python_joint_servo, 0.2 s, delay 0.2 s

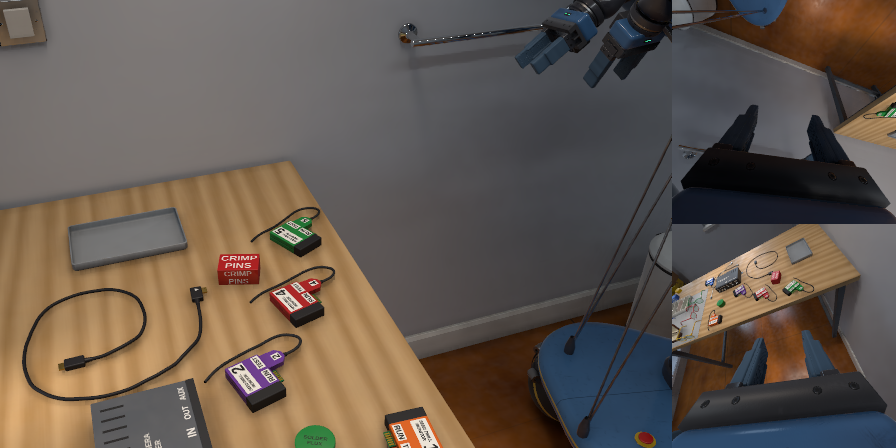R joints -22 -25 142 -5 -62 -162, 419 -94 1129, 78 24 -58, 16 -97 -18, 50. L joints -43 -8 142 10 -111 -18, 290 -35 1122, 17 -39 -91, 92 39 0, 70. Torso joints 830. Base. Camera 950 1184 1650, -10 -82 -56, -99 12 1
right.servo_j([-0.390, -0.441, 2.471, -0.088, -1.081, -2.820])
right.gripper.move(0.050)
left.servo_j([-0.756, -0.141, 2.482, 0.181, -1.932, -0.310])
left.gripper.move(0.070)
torso.move(0.830)
base.move(0.000, 0.000, 0.000)

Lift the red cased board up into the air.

right.servo_j([-0.391, -0.438, 2.468, -0.088, -1.083, -2.820])
left.servo_j([-0.751, -0.141, 2.480, 0.184, -1.932, -0.313])
base.move(0.060, 0.004, 0.006)
